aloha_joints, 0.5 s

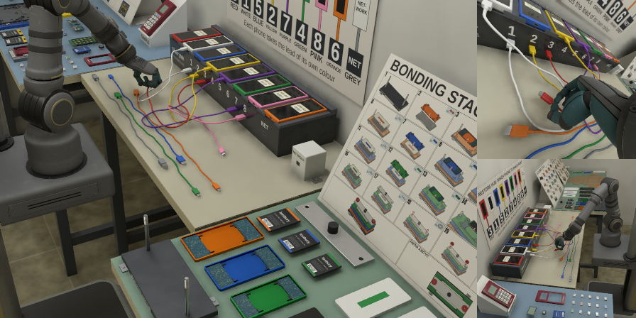R joints -27 6 19 125 -51 49 127, 387 202 38, 10 19 -98, 74 -67 -5, 0, tips 15 34 90, 16 47 91, 6 37 58. Torso joints 473. Base. Camera -144 -1317 802, 41 74 -54, 88 -47 2
[-0.471, 0.104, 0.340, 2.184, -0.882, 0.858, 2.219, 0.00, 0.015, 0.034, 0.090, 0.016, 0.047, 0.091, 0.006, 0.037, 0.058, 0.473, 0.000, 0.000, 0.000]

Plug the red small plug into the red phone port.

[-0.471, 0.104, 0.339, 2.185, -0.882, 0.857, 2.217, 0.01, 0.016, 0.037, 0.089, 0.016, 0.043, 0.090, 0.006, 0.037, 0.059, 0.474, 0.000, 0.039, 0.000]
